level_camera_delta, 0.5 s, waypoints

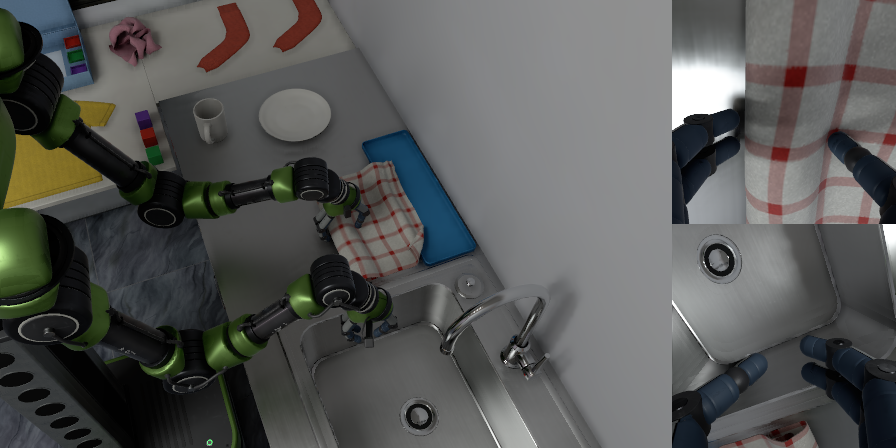R 57 1243 575, 0 100 0, -100 0 -5, 25, tips 0 -21 145, 12 21 147, -12 20 147. L 5 1316 884, -1 100 0, 94 1 34, 67, tips 0 43 145, 12 -42 147, -12 -41 147. Base. Camera 1334, -1 83 56, 100 1 0

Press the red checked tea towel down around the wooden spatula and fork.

R500500500500499499501t500500500i500500500m500501500 L500503500500500500482t500488500i500512500m500512500 B500501500
